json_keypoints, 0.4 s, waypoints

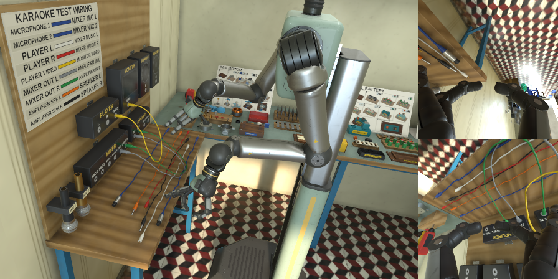R 494 -43 211, 47 -19 -86, 41 91 2, 20, tips 0 -20 128, 23 102 129, 0 18 130, -23 101 130. L 321 388 93, 27 44 -86, -91 42 -7, 20, tips 0 20 129, 23 -103 129, 0 -18 131, -23 -103 129. Base. Camera 129 1147 821, 17 -86 -48, -96 -25 9
{"right": {"points": [437.9, -20.0, 314.6, 486.2, -61.1, 210.8, 502.4, -24.8, 211.5], "thumb": [0.0, -19.8, 128.5], "index": [23.0, 102.2, 129.3], "middle": [0.0, 17.7, 130.2], "ring": [-23.0, 101.2, 130.5]}, "left": {"points": [288.8, 335.0, 195.8, 303.1, 396.0, 91.5, 339.2, 379.5, 94.4], "thumb": [0.0, 19.8, 129.2], "index": [23.0, -102.5, 128.9], "middle": [0.0, -17.7, 131.0], "ring": [-23.0, -102.7, 128.9]}, "base": [0.0, 0.0, 0.000]}

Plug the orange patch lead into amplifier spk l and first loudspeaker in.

{"right": {"points": [427.5, -73.0, 255.5, 455.0, -125.2, 149.2, 484.7, -99.0, 151.3], "thumb": [0.0, -19.9, 128.3], "index": [23.0, 102.8, 128.8], "middle": [0.0, 18.1, 130.2], "ring": [-23.0, 103.0, 128.8]}, "left": {"points": [288.8, 335.2, 195.8, 303.2, 396.2, 91.5, 339.2, 379.7, 94.3], "thumb": [0.0, 19.9, 129.1], "index": [23.0, -102.6, 128.8], "middle": [0.0, -17.6, 131.1], "ring": [-23.0, -103.0, 128.6]}, "base": [0.1, 0.0, 0.000]}
